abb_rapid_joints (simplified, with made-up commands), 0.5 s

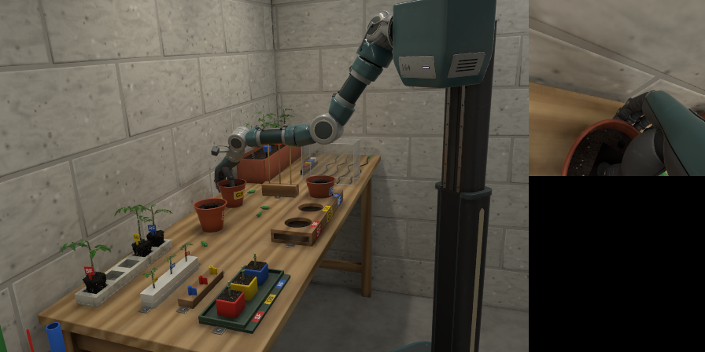R joints 24 18 41 57 -19 -58 30, 484 -583 54, -2 8 -100, 35 -93 -8, 52, tips 15 13 124, 21 80 126, 4 81 126, -12 81 121, -28 83 109. Torso joints 882. Base. Camera 905 957 549, -34 -90 -27, -93 37 -6
MoveAbsJ [24.3,18.0,41.4,57.0,-18.5,-57.6,30.1], v10, fine, tool0;
g_MoveTo 52.3;
Set_thumb [15.1,13.0,124.4];
Set_index [20.8,80.1,125.9];
Set_middle [4.0,80.6,125.6];
Set_ring [-12.3,80.5,121.2];
Set_little [-27.8,83.2,108.9];
Set_torso [881.9];
Set_base [0.0,0.0,0.0];

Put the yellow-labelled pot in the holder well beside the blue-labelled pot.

g_MoveTo 35.5;
Set_thumb [15.1,20.7,124.4];
Set_index [20.8,69.2,125.9];
Set_middle [4.0,70.7,125.6];
Set_ring [-12.3,72.5,121.3];
Set_little [-27.8,72.6,108.9];
